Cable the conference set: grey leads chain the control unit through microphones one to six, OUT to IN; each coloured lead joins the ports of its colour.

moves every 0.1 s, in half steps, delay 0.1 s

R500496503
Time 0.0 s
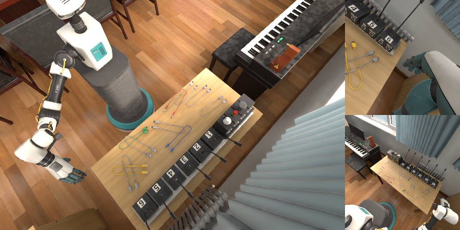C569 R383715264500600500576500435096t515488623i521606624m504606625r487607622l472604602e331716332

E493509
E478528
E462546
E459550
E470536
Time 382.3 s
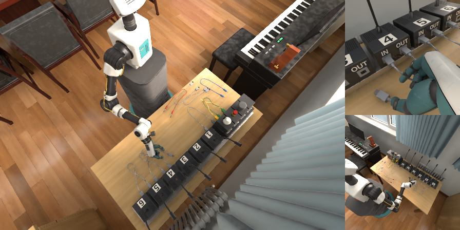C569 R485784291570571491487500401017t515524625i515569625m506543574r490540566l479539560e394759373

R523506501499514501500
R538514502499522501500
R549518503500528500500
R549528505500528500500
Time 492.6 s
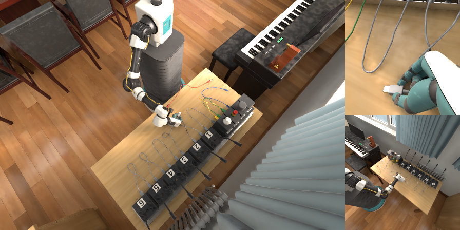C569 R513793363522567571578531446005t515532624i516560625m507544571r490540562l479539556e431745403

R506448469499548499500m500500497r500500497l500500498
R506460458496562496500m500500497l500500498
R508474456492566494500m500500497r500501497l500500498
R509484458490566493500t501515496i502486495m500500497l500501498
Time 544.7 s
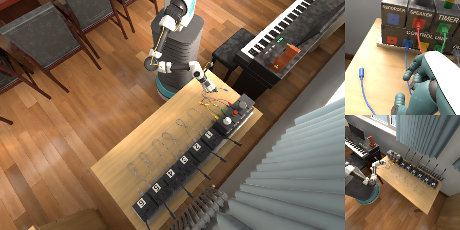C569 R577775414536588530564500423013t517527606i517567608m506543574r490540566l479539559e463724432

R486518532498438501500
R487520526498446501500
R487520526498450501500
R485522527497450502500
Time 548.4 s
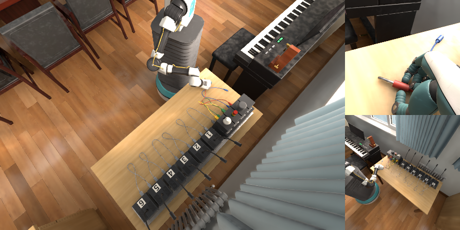C569 R569800438503590543600500493005t518532606i519560607m506543574r490540566l479539559e469747446

Rt499496501i500496501
Ri500495500
R499502503i500495500
Ri501495500
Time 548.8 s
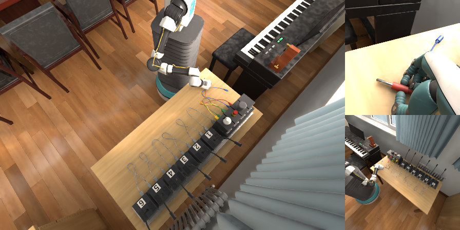C569 R569800438503590543600500493005t518529606i519555608m506543574r490540566l479539559e469747446

Rt500502500i500498499
Rt501507498i501496497m500500498r500501498l500500498
Rt501511496i502493494m500500497r500500497
Ri502491494m500500497r500500497l501500497
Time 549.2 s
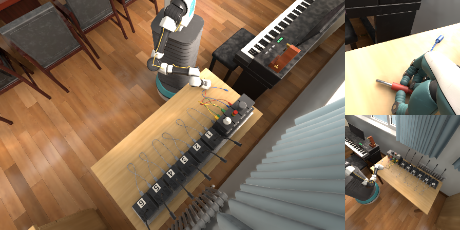C569 R569800438503590543600500493002t519533606i520555608m506543572r490540564l478539558e469747446

Rm500500497r500500497
Rm500500497r500500497l501501498
Rm500500497r500500497l500500498
Rt500510495i496488494m500500497r500500497l500500498
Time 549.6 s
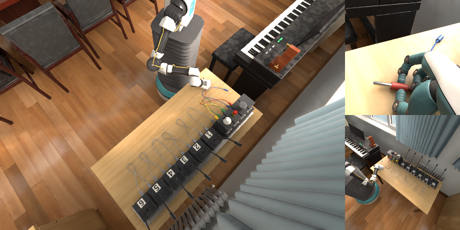C569 R569800438503590543600500493001t519533606i525555608m506543568r490540561l479540555e469747446

R501492502
R501478502500502500500m500500497r500501497l500501498
R507460493500514500500
R519448482500532500500t501506496i498491495m500501497l500501498
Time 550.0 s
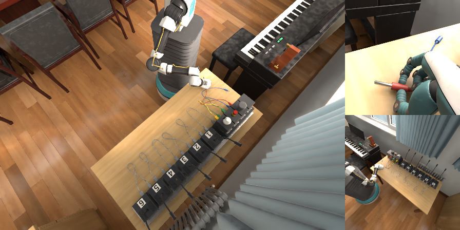C569 R569797438504590543600500490000t517534607i522555609m506543565r490541557l478540552e468744444

R529450472500548500500t501503497i498493496r500501499
R534462469500558500500t501504497m500501499l500501499
R535474466500562500500t500504497r500502499
R537482465500566500500t500505497i502491495
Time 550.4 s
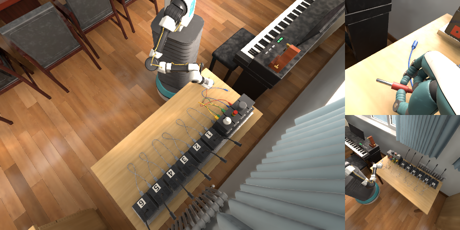C569 R575790431518590539590501457002t518533607i518555609m506545563r490542556l478542551e467745446

R538486464499564498500t500506496i502490494
R539488465500564500500t500507495i502489493
R539488465500564500500t500508495i503488492
R539488465500564500500t500509495i502487492
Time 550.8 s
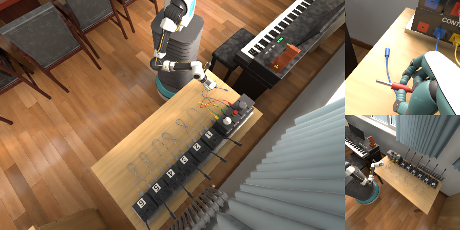C569 R583787424533590529565500424001t518534607i520555609m506545563r490543556l478542551e478760460

R538488464498564501500
R539488465498564501500
R539488465498566501500
R539488468498566501500
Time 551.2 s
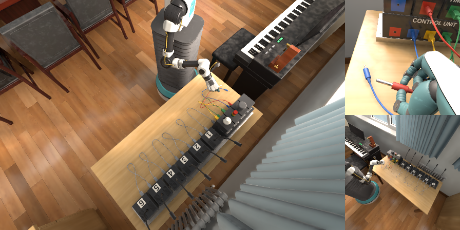C569 R590785416542590512528500404001t517534607i519555608m506545563r490543556l478542551e498770474

R539488468499564503500
R538490471501564502500
R536494475500564500500
R531500478500564500500
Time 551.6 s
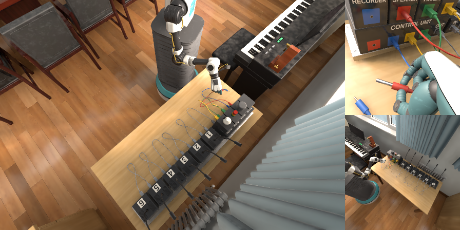C569 R597784409543590494486500401001t517534607i519555608m506545563r490543556l478542551e520770482

R526504485498562501500t499508495i502488493
R522508487498564501500t499504497i502491495
R522512490500564500500t499503497i501493496
R526518485500562500500
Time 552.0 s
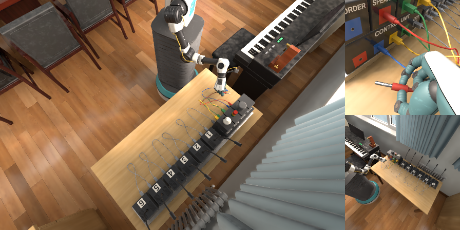C569 R602786406537590477447500415001t516534607i520555609m506545563r490543556l478542551e535766484

R532520476500550500500
R541524464498530501500t500503498
R539518461500512500500
R529510468t500503497
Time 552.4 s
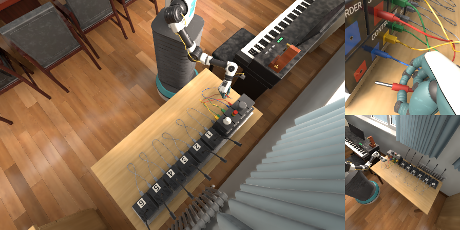C569 R609791399530590469429499430002t516533607i520555609m506545563r490543556l478542551e547758478

R517500483t501505497i501491495
R507496495499500498500t500504497i500492496
Rt500503497
hold
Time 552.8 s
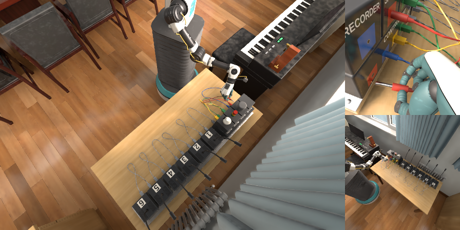C569 R611791396531590468429500430002t515534607i518555609m506545563r490543556l478542551e549756476

hold
R498496501500504500500
R498496501500510500500
R499494498500516500500
R497494499500520500500
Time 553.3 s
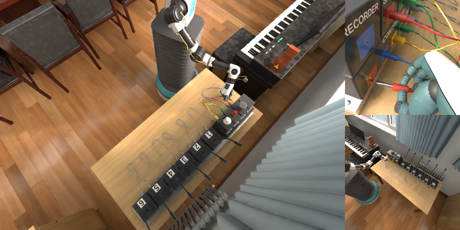C569 R611791396529590467426500433002t515534607i518555609m506545563r490543556l478542551e551755475

R497494499500518500500
R498494501500512500500
R499494503500506500500
R499496503
